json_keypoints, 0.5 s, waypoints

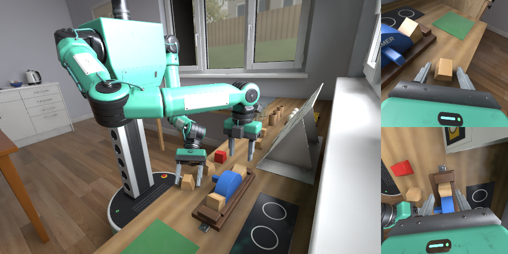R 655 -54 103, 0 -4 -100, 100 1 0, 54. L 520 -188 19, 35 -74 -58, -90 -43 0, 67. Base. Camera 867 -570 430, -59 72 -37, 79 61 -8
{"right": {"points": [655.1, -49.0, 222.4, 617.9, -54.0, 102.6, 692.0, -53.5, 102.4]}, "left": {"points": [477.6, -99.6, 88.6, 480.4, -206.6, 19.3, 558.6, -169.5, 19.2]}, "base": [0.0, 0.0, 0.000]}

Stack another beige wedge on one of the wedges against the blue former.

{"right": {"points": [655.0, -48.7, 222.5, 617.8, -53.9, 102.7, 691.9, -53.4, 102.5]}, "left": {"points": [476.8, -98.9, 87.8, 503.2, -195.1, 18.7, 535.0, -180.0, 18.9]}}
